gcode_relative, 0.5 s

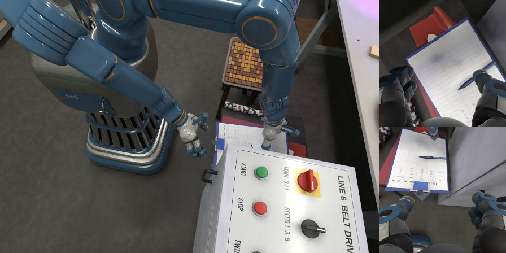R 204 423 566, 15 68 -71, 98 1 22, 94, tips 0 -59 116, 15 57 118, -15 57 118. L 116 696 521, 9 37 -93, 91 -41 -8, 98, tips 0 62 116, 15 -57 118, -16 -60 118. Camera 500 415 1253, -44 -6 -89, -19 98 3

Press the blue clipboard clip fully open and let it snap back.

T1 G91 G1 X24.1 Y-57.5 Z26.1 A-0.3 B0.2 C0.0 S114.6
T1 M100 (thumb) 0.0 -5.0 0.3
T1 M100 (index) 0.0 4.3 0.2
T1 M100 (middle) 0.0 4.3 0.2
T2 G91 G1 X-7.2 Y-41.7 Z55.2 A0.0 B0.0 C0.0 S114.5
T2 M100 (thumb) 0.0 4.1 -0.1
T2 M100 (index) 0.0 -5.3 -0.7
T2 M100 (middle) 0.1 -5.6 -1.0
